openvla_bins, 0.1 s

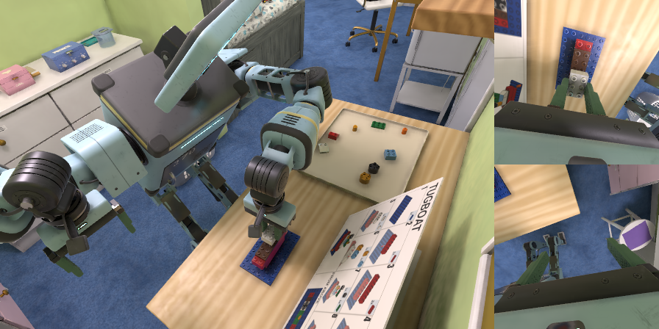R -291 170 572, 11 69 71, -66 59 -47, 110. L 60 167 705, 10 69 72, -81 -36 46, 31. Base. Camera 718, -11 -69 -71

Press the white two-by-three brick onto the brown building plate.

128 128 128 128 128 128 255 128 130 128 128 128 128 1 128 128 128
